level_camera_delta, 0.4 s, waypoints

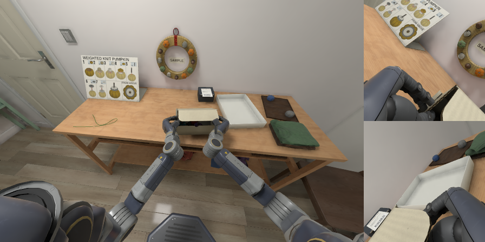R 192 488 499, -22 27 94, 97 0 23, 0, tips 15 39 124, 25 53 126, 6 53 124, -10 43 56, -22 42 51. L -31 491 495, 48 29 83, 86 1 -51, 4, tips 15 -34 124, 23 -53 126, 7 -52 125, -10 -43 56, -22 -41 51. Base. Camera 1399, 0 72 70, 100 0 0

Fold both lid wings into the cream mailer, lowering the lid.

R498504501498500500500t500515494i495484493m500496498r500500500l501499500 L502501500499502500508t500505500i500493502m500495500r500501500l501500501 B500500500
